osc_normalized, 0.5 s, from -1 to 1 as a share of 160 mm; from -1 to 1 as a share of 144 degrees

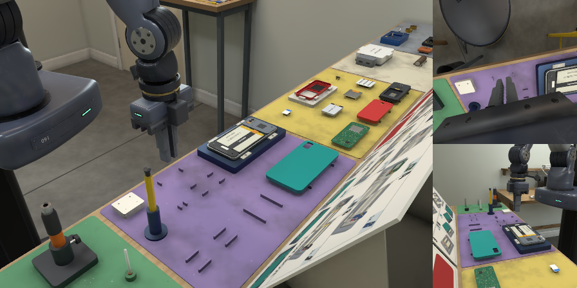R 408 34 54, 2 0 -100, 23 97 1, 8. Base. Camera 713 -456 449, -33 77 -55, 92 38 -1

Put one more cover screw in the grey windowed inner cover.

[-0.114, -0.548, -0.100, -0.001, 0.002, 0.015, 0.83, 0.000, 0.000, 0.000]
